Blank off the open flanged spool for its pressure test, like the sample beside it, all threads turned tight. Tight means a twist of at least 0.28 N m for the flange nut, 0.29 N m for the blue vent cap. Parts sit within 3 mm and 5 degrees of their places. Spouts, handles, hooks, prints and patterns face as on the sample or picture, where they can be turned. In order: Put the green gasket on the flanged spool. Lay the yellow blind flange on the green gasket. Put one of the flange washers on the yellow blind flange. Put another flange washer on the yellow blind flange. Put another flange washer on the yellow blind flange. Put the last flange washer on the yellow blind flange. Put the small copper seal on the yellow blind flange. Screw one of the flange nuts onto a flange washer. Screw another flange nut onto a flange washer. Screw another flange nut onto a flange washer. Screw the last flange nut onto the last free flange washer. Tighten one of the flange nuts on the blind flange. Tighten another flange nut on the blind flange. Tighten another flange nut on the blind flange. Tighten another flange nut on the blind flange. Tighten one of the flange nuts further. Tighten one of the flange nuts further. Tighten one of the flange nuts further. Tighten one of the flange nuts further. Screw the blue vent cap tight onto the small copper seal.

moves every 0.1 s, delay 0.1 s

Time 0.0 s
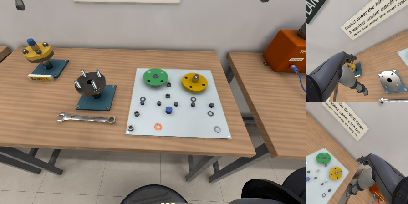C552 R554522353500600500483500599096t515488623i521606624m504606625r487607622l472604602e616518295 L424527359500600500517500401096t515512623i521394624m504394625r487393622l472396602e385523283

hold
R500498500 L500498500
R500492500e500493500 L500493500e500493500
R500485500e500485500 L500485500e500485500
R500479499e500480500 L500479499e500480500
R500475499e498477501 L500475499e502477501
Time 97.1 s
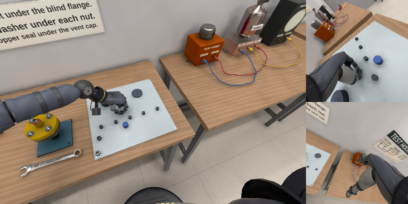C552 R554522353500600500483500599096t515488623i521606624m504606625r487607622l472604602e616518295 L460645352500600500409500459005t515466624i515438625m507456568r490460560l479460554e388572288

L500498500
L500496500m500500497r500499498l500499498
L495490498500498500500
L485484494500495500500m500500497r499499498l500499498
L473479491500492500500e478482482
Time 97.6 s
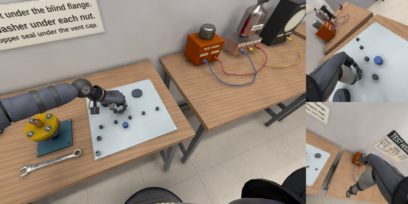C552 R554522353500600500483500599096t515488623i521606624m504606625r487607622l472604602e616518295 L459642351500600500410500457005t515466624i515438625m507456565r490459557l479459552e387570287

L465476489500488500500e474479476
L460476487500486500500e472480469
L459476486499486500500
L459477486499486500500
L459477487500485500500
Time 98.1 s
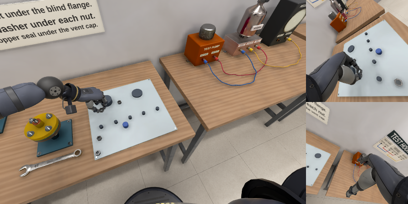C552 R554522353500600500483500599096t515488623i521606624m504606625r487607622l472604602e616518295 L438629345500600500423500436005t515466624i515438625m507456563r490458556l478458551e373560273

L459478487500485500500
L458478487500486500500
L457480486499486500500
L457480486499486500500
L458482486500486500500
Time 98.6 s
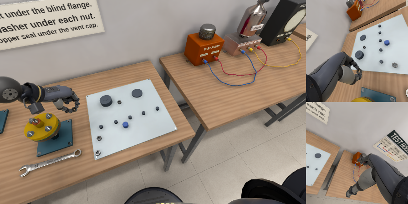C552 R554522353500600500483500599096t515488623i521606624m504606625r487607622l472604602e616518295 L415617338500600500444500417005t515466624i515438625m507456563r490458556l478458551e364554252

L458484486500486500500
L463489488500488500500
L471498491499490500500
L481503495499494501500
L492502498
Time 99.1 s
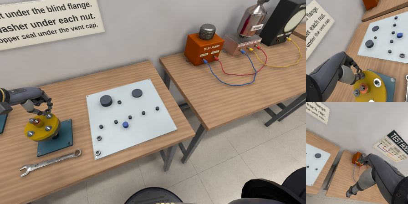C552 R554522353500600500483500599096t515488623i521606624m504606625r487607622l472604602e616518295 L395612331500600500464500407005t515466624i515438625m507456563r490458556l478458551e361552235

L499500500500499500500
hold
hold
L500503499
L499506498
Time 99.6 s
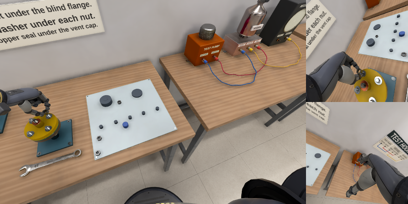C552 R554522353500600500483500599096t515488623i521606624m504606625r487607622l472604602e616518295 L394612331500600500465500406005t515466624i515438625m507456563r490458556l478458551e361552234

L499506498
L500505499
L500504500
L500504500
L500503500
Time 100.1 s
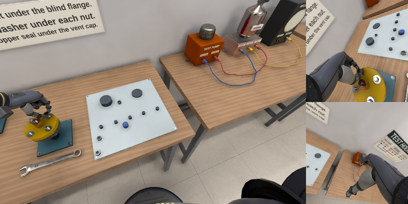C552 R554522353500600500483500599096t515488623i521606624m504606625r487607622l472604602e616518295 L394615331500600500465500406005t515466624i515438625m507456563r490458556l478458551e361552234

L500502500500501500500
L500502500500504500500
L500501500500509500500
L500501500500520500500
L500501500500531500500e500499513
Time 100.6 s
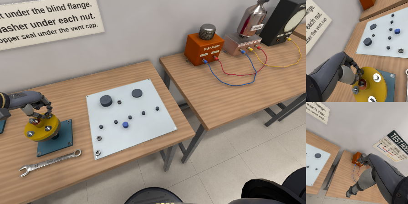C552 R554522353500600500483500599096t515488623i521606624m504606625r487607622l472604602e616518295 L394616331500600500455500411005t515466624i515437625m507456563r490458556l478458551e361553235

L499500500500536500500
L499500501500542500500
L500501501500546500500
L500500500500532500500
L500500500500512500500
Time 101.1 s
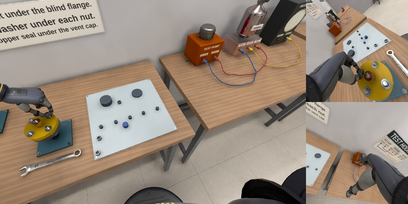C552 R554522353500600500483500599096t515488623i521606624m504606625r487607622l472604602e616518295 L394616331500600500407500464005t516466624i515438625m507456563r490458556l478458551e363554247

hold
hold
hold
L501500500t500490497i502511497m500499500r500499500
L502500500500500501500t500496499i501504499m500499500
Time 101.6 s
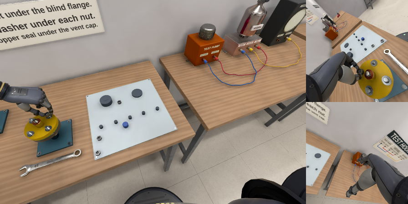C552 R554522353500600500483500599096t515488623i521606624m504606625r487607622l472604602e616518295 L394616331500600500405500468005t516466624i515438625m507456563r490458556l478458551e363555250

L503501502499500504500t500501500i500499500m500501500r500501500
L505503505498500507500t500501500i499498500m500501500r500501500
L507504510497500509500t500502500i499496500
L509504513497500508500t500502499i500495500e505494518
L513502513498500505500t499508499i500490500m500499504r500501504l500500503
